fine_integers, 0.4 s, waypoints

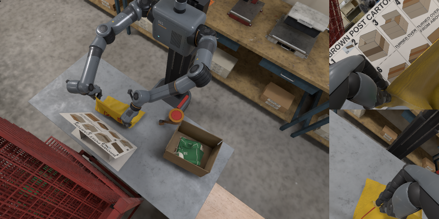R 640 -212 163, 20 0 -98, -97 15 -20, 0, tips 10 41 123, 23 44 123, 6 54 127, -13 48 121. L 646 67 162, 7 0 -100, -99 10 -7, 0, tips 16 -40 124, 24 -50 125, 6 -48 125, -13 -48 121. Base. Camera 907 447 1299, -37 -19 -91, -58 81 7
64034,-21163,16311,-19423,22671,-1973,0,1002,4092,12307,2325,4441,12276,560,5391,12678,-1264,4802,12144,64584,6673,16230,-20628,22908,-730,0,1552,-3980,12405,2370,-4977,12466,560,-4810,12501,-1261,-4757,12095,0,0,0

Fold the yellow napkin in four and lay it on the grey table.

64165,-21167,16185,-19417,22659,-1997,0,2006,6831,11135,2290,3502,11816,560,4142,12047,-1213,4730,12109,64663,6671,16080,-20626,22903,-747,0,2057,-6786,11158,2281,-3297,11806,560,-3966,12086,-1311,-4805,12092,-1,0,2
